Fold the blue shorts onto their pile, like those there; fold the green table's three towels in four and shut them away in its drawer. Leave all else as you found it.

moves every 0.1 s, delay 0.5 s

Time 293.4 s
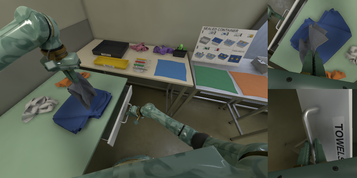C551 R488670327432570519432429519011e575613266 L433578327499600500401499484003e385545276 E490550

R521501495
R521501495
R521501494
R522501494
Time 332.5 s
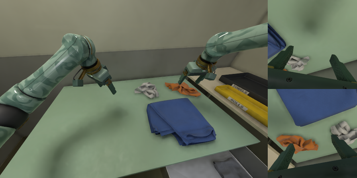C539 R577573356499595531400500496089e603494277 L468573342519595524421501561089e408557289 E492538

B506502483
B511504468
B516506457
B518506451
B518506450
B516506455
B512504466
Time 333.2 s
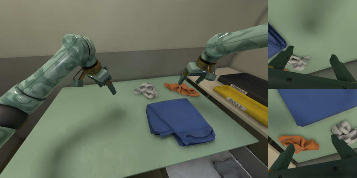C539 R577573356499595531400500496089e604494276 L468573342519595525421501561089e409557292 E492538

B507502480
hold
hold
hold
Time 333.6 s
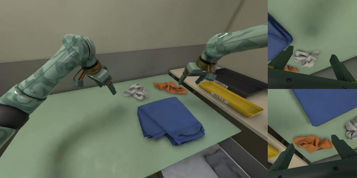C539 R577573356499595531400500496089e604494276 L468573342519595524421501561089e409557291 E492538

hold
hold
Re505505500
Re516515501
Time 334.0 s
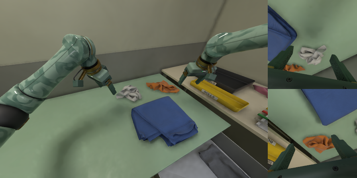C539 R577573356499595531400500496089e603494276 L468573342519595524421501561089e408557289 E492538

Re523525502
R500500500e523529503
Re522532504
Re519530503
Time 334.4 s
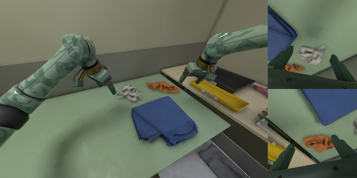C539 R577573356499595531400500496089e603494276 L468573342519595524421501561089e408557289 E492538

Re515530505
R500499499e513529504
R500499500e510527504
Re508526504
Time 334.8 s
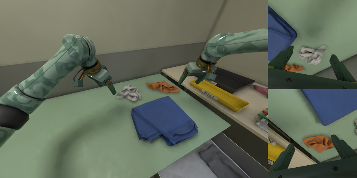C539 R577573356499595531400500496089e611503277 L468573342519595524421501561089e408557289 E492538

Re506526505
R500499500e506524503
Re504523505
Re502523504 Le500500500
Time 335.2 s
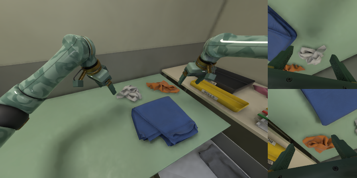C539 R577573356499595531400500496089e618516279 L468573342519595524421501561089e408557289 E492538

Re501522504
R500499500501500500500e500518504
hold
R500499499
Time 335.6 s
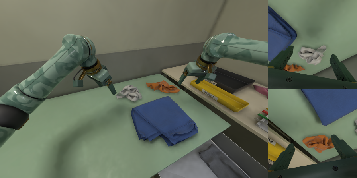C539 R577573356499595531400500496089e621526281 L468573342519595524421501561089e408557289 E492538

hold
hold
hold
hold
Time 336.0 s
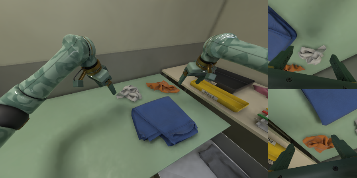C539 R577573356499595531400500496089e622536283 L468573342519595524421501561089e408557289 E492538

R502498499
R506495499500501500500
R510492499501502500500
R514490499502503500500e506494491
R518488499502503500500e507491489
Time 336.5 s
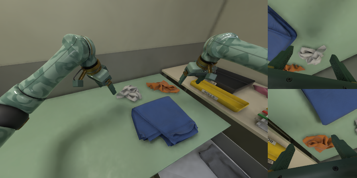C539 R577573356499595531400500496089e622536282 L468573342519595524421501561089e408557289 E492538

R521485498502504501500e507491489
R524484497502504501500e508494486
R527483495503505502500e510493483 Le501499500
R530482494503506503500e510493480
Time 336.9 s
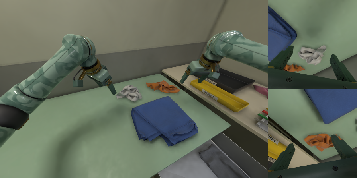C539 R580571356499595532400500498089e622535281 L468573342519595524421501561089e408557289 E492538

R532483493503506504500e511497478
R532483491504506506500e511499477
R532485489504506507500e512502474
R531487488504506508500e511506475
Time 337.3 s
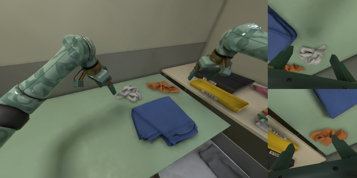C539 R591564355500593536400498505089e627532274 L468573342519595524421501561089e408558289 E492538

R529490488504505510500e510510476
R526493488505504511500e509515477
R523495489505504513500e507518479
R517498491505503514500
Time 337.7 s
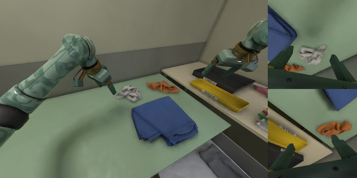C539 R605557351495591541401489513089e632531264 L468573342519595524421501561089e408557289 E492538

R511501494506501515500
R508511493504498514500e503532490 Le499500500
R504531488499492509500e499544496
R494547486496486506500e495552503
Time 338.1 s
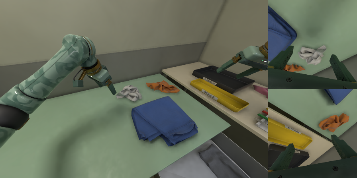C539 R617554346484586548406472518089e636537254 L468573342519595524421501561089e408558289 E492538

R480553490496481503500e489553512
R468548497497478501500e484548520
R457538506500476501500e478542529
R449531513502475501500e474536535
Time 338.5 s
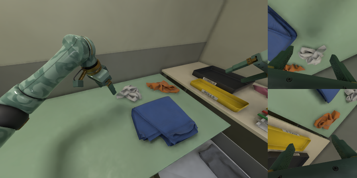C539 R621559342468580551412455514089e637549250 L468573342519595524421501561089e408557289 E492538

R442522518504474501500e470528539
R437516522506474499500e466522544
R438512529507477498500
R439511534508479496500
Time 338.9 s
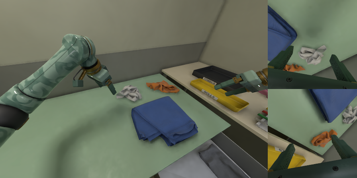C539 R609580341451580536413452488089e630570258 L468573342519595524421500561089e408557289 E492538

R439506535509480494500
R438500531510480493500e459494540
R441494525510481492500e462488535
R446490521510482491500e464485531
